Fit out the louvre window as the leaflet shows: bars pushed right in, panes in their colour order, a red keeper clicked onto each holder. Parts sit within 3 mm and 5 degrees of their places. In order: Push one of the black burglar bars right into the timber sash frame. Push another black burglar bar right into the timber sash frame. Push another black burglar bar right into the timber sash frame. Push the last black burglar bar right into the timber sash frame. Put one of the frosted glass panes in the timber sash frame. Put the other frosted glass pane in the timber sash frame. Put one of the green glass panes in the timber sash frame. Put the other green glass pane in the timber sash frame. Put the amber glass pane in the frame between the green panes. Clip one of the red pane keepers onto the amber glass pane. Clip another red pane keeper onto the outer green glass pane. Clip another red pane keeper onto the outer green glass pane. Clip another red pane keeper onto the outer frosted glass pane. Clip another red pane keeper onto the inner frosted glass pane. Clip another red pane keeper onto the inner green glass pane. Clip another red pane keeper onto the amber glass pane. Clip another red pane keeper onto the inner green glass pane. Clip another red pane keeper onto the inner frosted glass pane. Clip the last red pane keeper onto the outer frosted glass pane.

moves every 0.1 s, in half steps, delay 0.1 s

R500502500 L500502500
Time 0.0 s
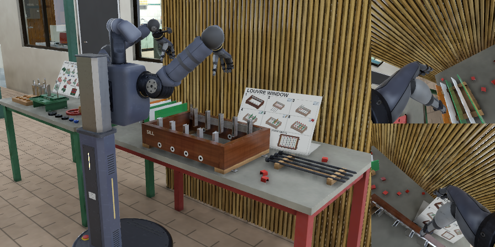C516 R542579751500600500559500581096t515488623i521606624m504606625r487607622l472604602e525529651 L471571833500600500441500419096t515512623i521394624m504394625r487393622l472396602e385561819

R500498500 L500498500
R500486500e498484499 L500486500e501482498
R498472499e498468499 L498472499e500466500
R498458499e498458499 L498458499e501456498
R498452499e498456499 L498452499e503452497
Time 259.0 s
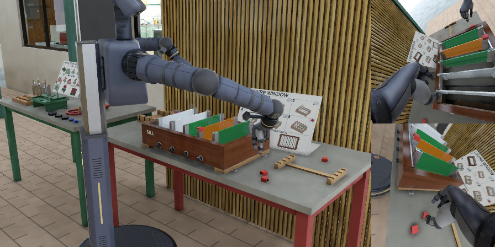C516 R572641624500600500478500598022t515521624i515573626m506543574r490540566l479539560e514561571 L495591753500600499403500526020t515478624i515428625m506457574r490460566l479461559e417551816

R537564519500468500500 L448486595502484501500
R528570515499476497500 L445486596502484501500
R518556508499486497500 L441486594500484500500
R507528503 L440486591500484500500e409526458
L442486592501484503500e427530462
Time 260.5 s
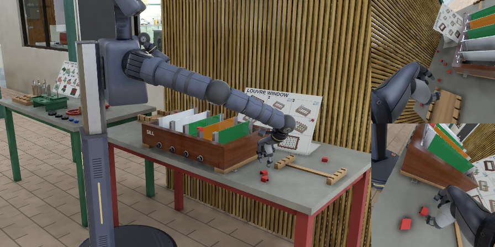C516 R580657628500600500457500590023t515520624i515573625m506543574r490540566l479539560e526574592 L466588801500600500400500498020t515478624i515428625m506457574r490460566l479461559e365562797

R498540499500498500500
R500532500
R502528501
R500526500
R500518500 L500502500
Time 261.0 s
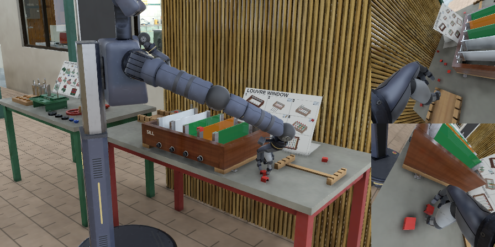C516 R579665628500600500457500590023t515520624i515573625m506543574r490540566l479539560e526580597 L466588801500600500400500498020t515478624i515428625m506457574r490460566l479461559e365562797

hold
hold
Rt500504500i500496500
Ri500495500
Rt500504500i500495500
Rt500503500i500495500
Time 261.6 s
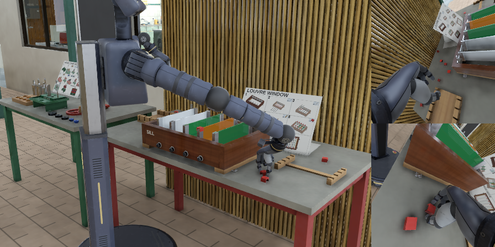C516 R579667628500600500457500590018t515523624i515570625m506543574r490540566l479539560e526582598 L466588801500600500400500498020t515478624i515428625m506457574r490460566l479461559e365562797

Rt500503500i500495500
Rt500503500i500495500
Rt500503500i500495500
Rt499504500i500494500
Rt500505499i501494498
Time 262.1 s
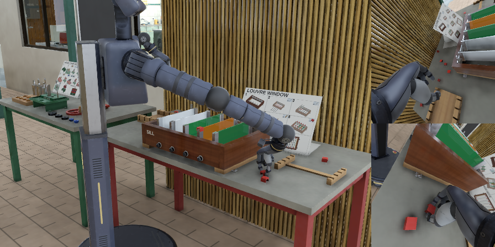C516 R579667628500600500457500590011t515527624i515563626m506543574r490540566l479539560e526582598 L466588801500600500400500498020t515478624i515428625m506457574r490460566l479461559e365562797

Rt501518495i503481493m500500497r500500497l500500498
Rt504531487i506470485l501500497
Rt504535485i506468483m500500497r500500497
Rt504535484i507466482m500500497r500500497l501501497
Rt504535485m500500497r500500497
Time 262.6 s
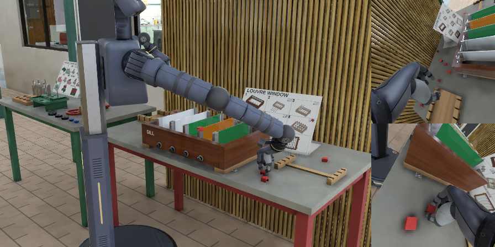C516 R579667628500600500457500590008t515529624i516561625m506544572r490540563l479539557e526582598 L466588801500600500400500498020t515478624i515428625m506457574r490460566l479461559e365562797

Rm500500497r500500497l500500498
Rm500500497r500500497l500500498
hold
R500496500m500500497r500501497l500501498
R498466499
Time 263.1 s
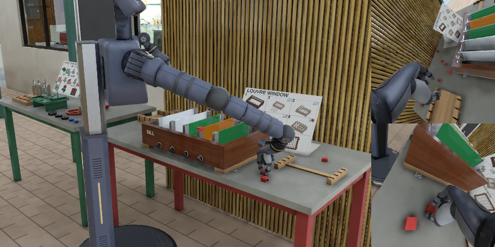C516 R579667628500600500457500590008t515529624i516560625m506544567r491540559l479540554e526582598 L466588801500600500400500498020t515478624i515428625m506457574r490460566l479461559e365562797

R495432502m500500497l500501498
R486412507500496500500r499501499
R474410514500494500500
R460414521499492502500t505535484m500501499r499501499l500501499e478442443
R445424528499488502500e478444452
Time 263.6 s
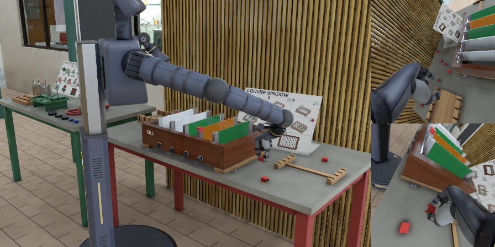C516 R576649630501600500454500589008t515529624i516560625m506544564r490542557l478541551e523570586 L466588801500600500400500498020t515478624i515428625m506457574r490460566l479461559e365562797

R433436535502486501500 Le504502502
R425446538502484501500
R420456540499482502500
R418458544501482503500
R416460543501484503500e485474480
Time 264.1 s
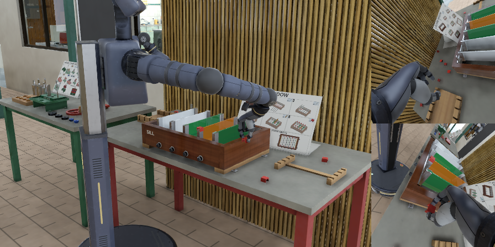C516 R558632639501600500443501582008t515530624i516561625m506545563r490542556l478542551e517560574 L466588801500600500400500498020t515478624i515428625m506457574r490460566l479461559e365563797

R417460541502484501500
R418460544502482501500
R422464541499482502500
R437488532499486502500
R453512525502490501500
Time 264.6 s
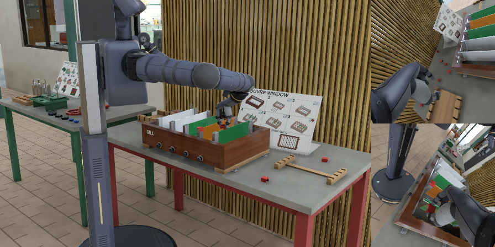C516 R536621650501600500430501572008t515530624i516561625m506545563r490542556l478542551e514555571 L466588801500600500400500498020t515478624i515428625m506457574r490460566l479461559e365563797

R474516512
hold
R500504500
hold
hold
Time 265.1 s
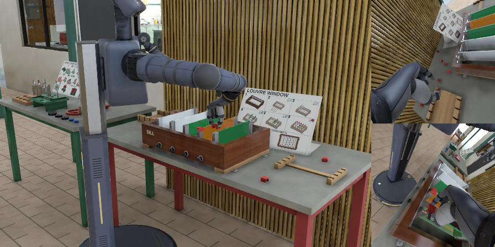C516 R529622653501600501427500569008t515530624i516561625m506545563r490542556l478542551e515556571 L466588801500600500400500498020t515478624i515428625m506457574r490460566l479461559e365563797

hold
R500516500497502503500
R499530502496506505500
R499532502
R499528502
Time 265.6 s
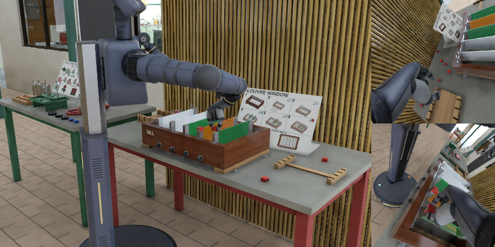C516 R529626654498600499429500571008t515530624i516561625m506545563r490542556l478542551e516557573 L466588801500600500400500498020t515478624i515428625m506457574r490460566l479461559e365563797

R500524500
R500524500
R500524500
R498528499e503502503
R500528500t505535485i506467483r500501500e503502503
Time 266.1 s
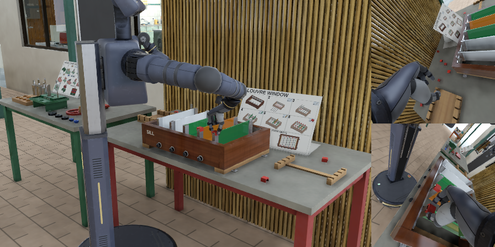C516 R529630654499600499429500571008t515529624i516560625m506545563r490542556l478542551e516559573 L465588801501600500400501498020t515478624i515428625m506457574r490460566l479461559e365563797

R501522498t504535485i507467483e503500503
R501508498
R501494498
R501494498
hold
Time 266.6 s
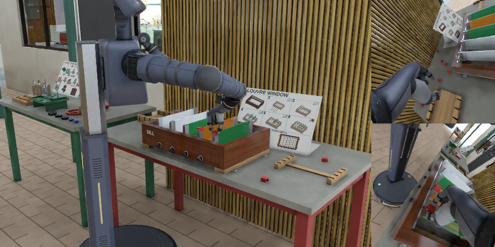C516 R529630654498600499429500570009t515529624i516560625m506545563r490543556l478542551e516558573 L466588801500600500400500498020t515478624i515428625m506457574r490460566l479461559e365563797

hold
R500496500
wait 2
Rt502518494i503481493
Rt500499500i500499500
Rt500498500i500501500
Rt500498500i500502500
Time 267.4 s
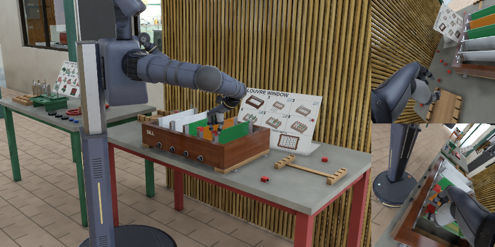C516 R529629654498600499429499571010t515528624i515561626m506545563r490543556l478542551e516558573 L466588801500600500400500498020t515478624i515428625m506457574r490460566l479461559e365563797

Rt500497500i500503500
Rt500494500i500508500m500500502r500499502l500499501
Rt500495500m500501504r500500504l501497503
Rt500498500m500499507r500499504l500499504
Rm500500506r500498506l501498504
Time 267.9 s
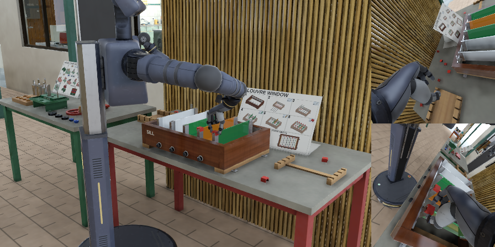C516 R529629654498600499429500571020t515522624i515569626m506545565r490542558l478541552e516558573 L466588801500600500400500498020t515478624i515428625m506457574r490460566l479461559e365563797

Rm500499505r500498505l501499505
R502484496500502500500t500499500i500502499r500499504
R504450491500504500500m500500502l500500503
R511440472500514500500i500501500m500500502r500500502
R521464446498526499500
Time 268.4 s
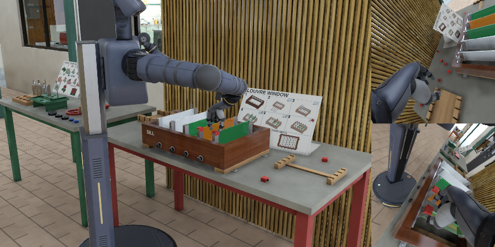C516 R529624653498600499430500572022t515521624i515572625m507544572r490540565l479539558e515557572 L466588801500600500400500498020t515478624i515428625m506457574r490460566l479461559e365563797

R529494427498534499500
R534514421500538500500
R534524421500538500500
R533526423500536500500
R532524425500536500500
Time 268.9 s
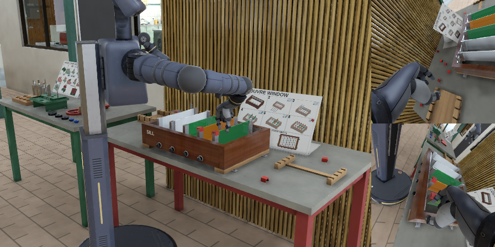C516 R537621635498600499455500589022t515521624i515573625m507544574r490540566l478539559e501556559 L466588801500600500400500498020t515478624i515428625m506457574r490460566l479461559e365563797

R531524424498538499500
R533524423499538497500
R533524423501536498500
R532524425500536500500
R532524425498538499500
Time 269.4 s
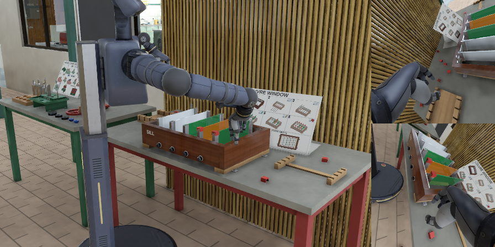C516 R546627614499600500488500599022t515521624i515573625m507544574r490540566l478539559e489557552 L466588801500600500400500498020t515478624i515428625m506457574r490460566l479461559e365563797

R531524424498538499500
R531524424501538498500
R531524422501536498500
R533524423498536499500
R533526423498538499500
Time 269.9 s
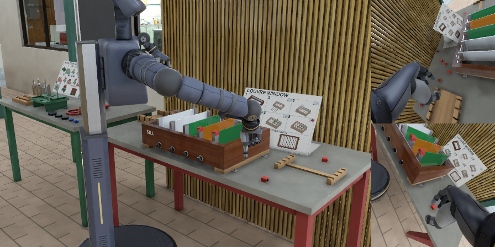C516 R555633593499600500524500597022t515521624i515573625m507544574r490540566l478539559e483557550 L466588801500600500400500498020t515478624i515428625m506457574r490460566l479461559e365563797

R532526425500538500500
R531524424500536500500
R532524425499536497500
R533524423499538497500
R531524422498538499500
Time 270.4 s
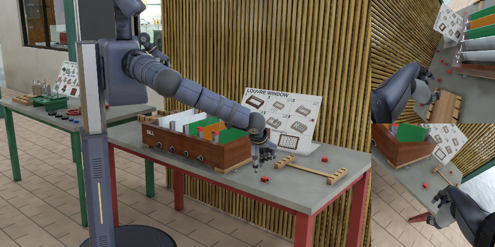C516 R564639572499600500556500583022t515521624i515573625m507544574r490540566l478539559e483557550 L466588801500600500400500498020t515478624i515428625m506457574r490460566l479461559e365563797

R531524424498538499500
R532526425498536499500
R529532432498532499500e530508512
R522546448500524500500e536512519
R515542467499516497500
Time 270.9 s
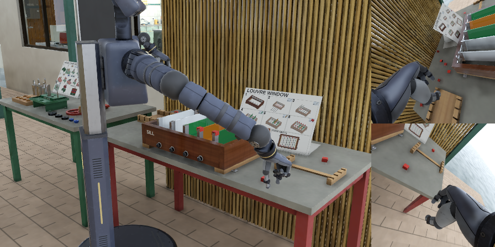C516 R572646552499600500580501560022t515521624i515573625m507544574r490540566l478539559e489560553 L466588801500600500400500498020t515478624i515428625m506457574r490460566l479461559e365563797

R506524487
R501508498
hold
R500502500500500500500
hold
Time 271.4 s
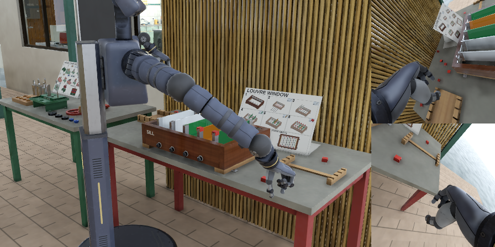C516 R574651548500600500584500554022t515521624i515573625m507544574r490540566l478539559e493562555 L466588801500600500400500498020t515478624i515428625m506457574r490460566l479461559e365563797

B503500504
B513500518
B527501536
R508504506 L506506505 B538502552
R511506509 B544502559
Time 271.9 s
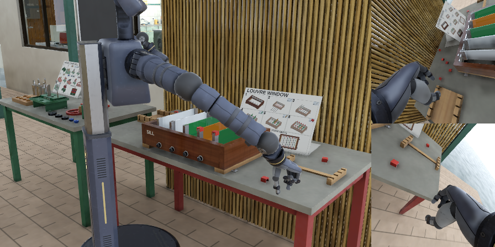C516 R585651558501600500581499558022t515521624i515572625m507544574r490540566l478539559e505562561 L463587804501600501400501492020t515478624i515428625m506457574r490460566l479461559e364563796

B545502559
L496502500 B540502553
B529501540
B516501521
R495500491 L496500494500500500500 B508500511
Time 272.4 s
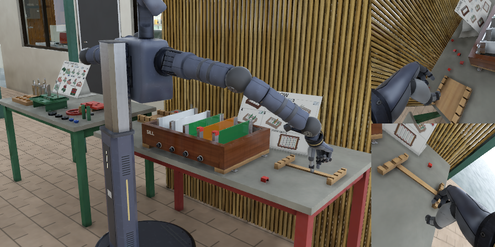C516 R626652604500600500568500573022t515521624i515573625m507544574r490540566l478539559e545562589 L457588821500600500404500473020t515478624i515428625m506457574r490460566l479461559e360563791

R495500491 L498498495 B512501519
R499502497 L498500499 B522501537
R506506511 B531502551
B534502556
R503504508 L502506505 B533502555
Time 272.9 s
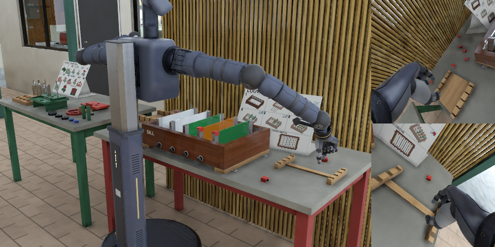C516 R641651629500600501560499580022t515521624i515572625m507544574r490540566l478539559e563562606 L449588826500600500407500462020t515478624i515428625m506457574r490460566l479461559e357563787

B527501545
R497498492 B518501528
R498500490 L498500495 B507500511
R497502492 L502500496
hold
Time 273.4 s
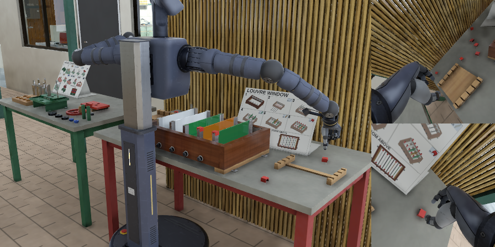C516 R657651665500600500548500588022t515521624i515572625m507544574r490540566l478539559e583562631 L440588834500600500414500450020t515478624i515428625m506457574r490460566l479461559e354563782

hold
hold
hold
hold
hold
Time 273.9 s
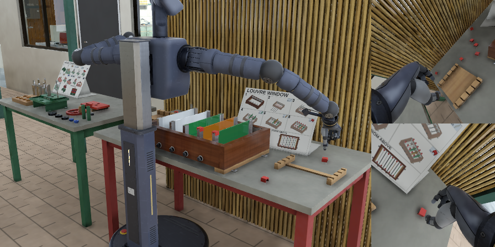C516 R657651664500600500548500588022t515521624i515572625m507544574r490540566l478539559e582562631 L440588834500600500413500450020t515478624i515428625m506457574r490460566l479461559e354563782

hold
hold
R502524501
R504548502
R502556501
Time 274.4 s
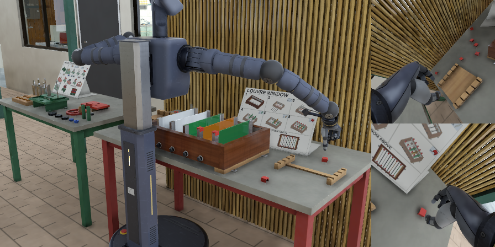C516 R657653664500600500548500588022t515521624i515572625m507544574r490540566l478539559e583563632 L440588834500600500413500450020t515478624i515428625m506457574r490460566l479461559e354563782

R501550498
R503542499
R500538500
R500528500
R500516500
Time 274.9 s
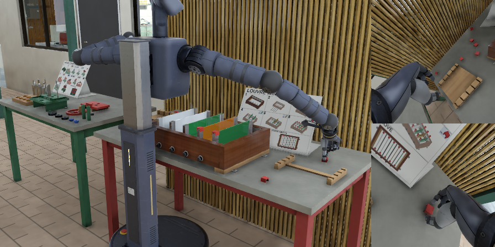C516 R657664664500600500548500588022t515521624i515572625m507544574r490540566l478539559e584574637 L440588834500600500413500450020t515478624i515428625m506457574r490460566l479461559e354563782

hold
hold
Rt500505500i500495500
hold
Ri500495500
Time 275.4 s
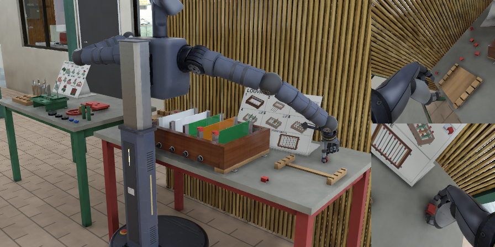C516 R657667664500600500548500588019t515523624i515570626m507544574r490540566l478539559e583575637 L440588834500600500413500450020t515478624i515428625m506457574r490460566l479461559e354563782

Rt500503500i500495500
Rt500503500i500495500
Rt500503500i500495500
Rt500503500i500494500
Ri500495499
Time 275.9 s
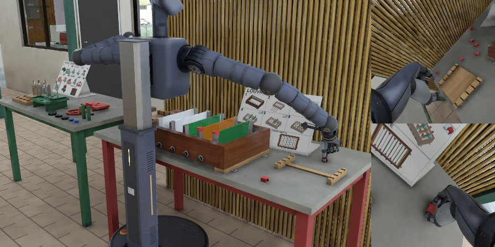C516 R657667664500600500548500588011t515527624i515564626m507544574r490540566l478539559e583575637 L440588834500600500413500450020t515478624i515428625m506457574r490460566l479461559e354563782

Rt502517495i503483493m500500498r500500498l501500499
Rt503530488i505472486m500500497r500500497l501500497
Rt504536484i506468483m500500497
Ri505469484m500500497r500500497l501500497
Ri505468483m500500497r500500497
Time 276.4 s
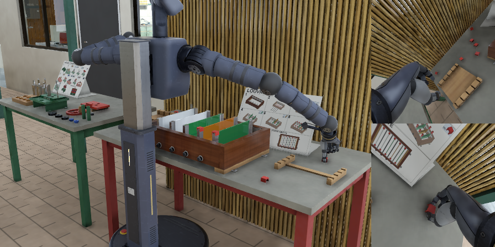C516 R657667664500600500548500588008t514530624i517561625m507544571r490540563l479539557e583575637 L440588834500600500413500450020t515478624i515428625m506457574r490460566l479461559e354563782

Rm500500497l501501498
Rm500500497r500500497l500500498
R495488502500498500500
R479460508500490500500t506534485m500500497r500501497l500500498
R459442518500480500500e476446443
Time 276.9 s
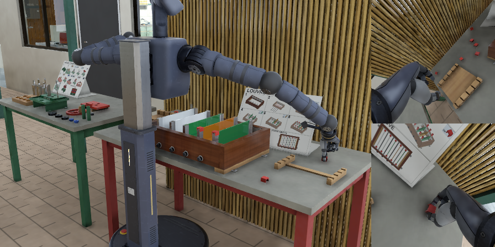C516 R656665665500600500547500588008t514530624i516561625m507544566r490540559l479539554e583574636 L440588834500600500413500450020t515478624i515428625m506457574r490460566l479461559e354563782

R434444529500470500500i506468484m500500497r500501498
R422452537500464500500m500501498r500501498l500501499
R416456539502462501500
R416458539501460503500
R416458539499460502500r499501499l500501499
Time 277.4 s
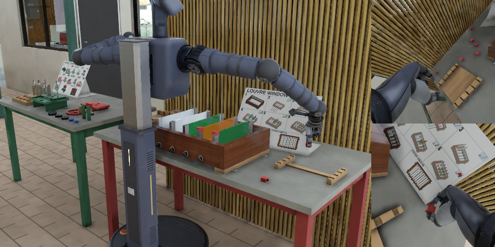C516 R637650673501600500519500598008t515530624i516561625m507545563r490542557l479540552e577560623 L440588834500600500413500450020t515478624i515428625m506457574r490460566l479461559e354563782

R414458540499462502500
R414458540501462503500
R416458539501460503500
R416458539502460501500
R416458539502462501500
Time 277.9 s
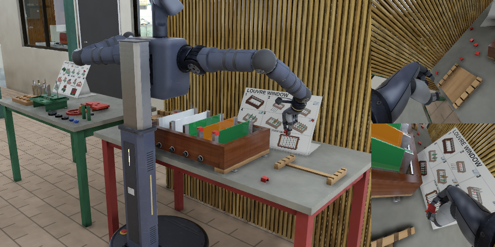C516 R614638683501600500482501598008t515530624i516561625m507545563r490542556l478541551e572550617 L440588834500600500413500450020t515478624i515428625m506457574r490460566l479461559e354563782

R416456539501462503500
R416458539499460502500
R416458539499462502500
R416458539499462502500
R416458539501462503500
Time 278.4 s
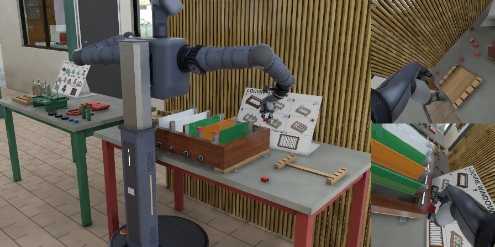C516 R591626694501600500448501586008t515530624i516561625m507545563r490542556l478541551e569545615 L440588834500600500413500450020t515478624i515428625m506457574r490460566l479461559e354563782

R424470536502464501500
R438496529500472500500
R460512519499482502500
R482512510501492503500
hold
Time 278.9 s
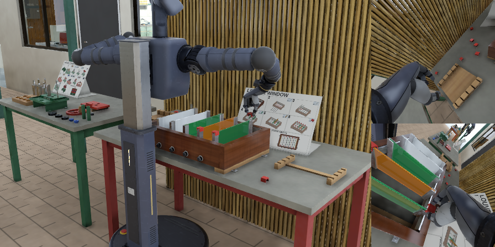C516 R575622701500600500428500570008t515530624i516561625m507545563r490542556l478541551e571548617 L440588834500600500413500450020t515478624i515428625m506457574r490460566l479461559e354563782

hold
R499502497500500500500
hold
R500502500
hold
hold
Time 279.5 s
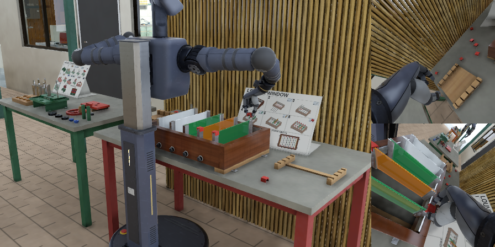C516 R575622701500600500428500569008t515530624i516561625m507545563r490542556l478541551e571548617 L440588834500600500413500450020t515478624i515428625m506457574r490460566l479461559e354563782

R500516504498502499500
R501530507496504498500
R500532504
R501526503
R500524500
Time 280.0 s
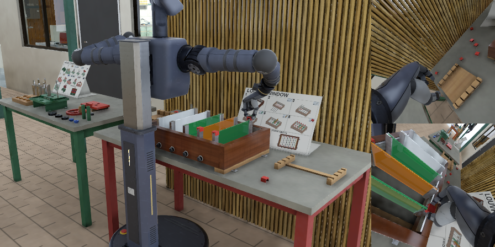C516 R575627702501600499429502571008t515530624i516561625m507545563r490542556l478541551e573550618 L440588834500600500413500450020t515478624i515428625m506457574r490460566l479461559e354563782

R498524499
R500524500
R500526500
R500526500
R501522498
